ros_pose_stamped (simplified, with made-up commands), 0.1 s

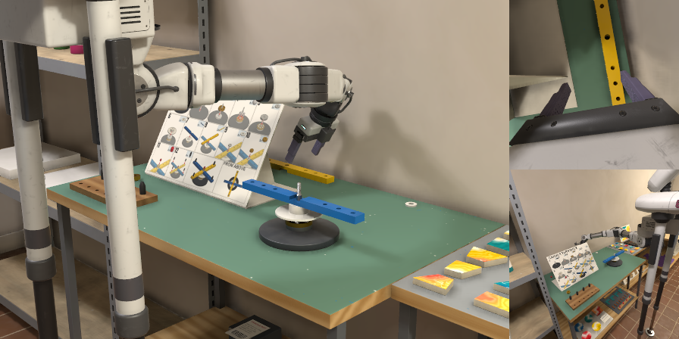R 885 167 78, 0 50 -87, 100 1 0, 92. Base. Camera -483 -1117 603, 65 70 -29, 73 -68 -2
pose: {position: {x: 0.8847, y: 0.1671, z: 0.0784}, orientation: {x: -0.679, y: -0.687, z: -0.184, w: 0.183}}
gripper: {position: 0.0922}
base: {forward: 0.0000, left: 0.0000, turn_left: 0.000}

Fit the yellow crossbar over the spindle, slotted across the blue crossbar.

pose: {position: {x: 0.8987, y: 0.2039, z: 0.0652}, orientation: {x: -0.680, y: -0.687, z: -0.186, w: 0.179}}
gripper: {position: 0.0917}
base: {forward: -0.0001, left: 0.0000, turn_left: 0.000}
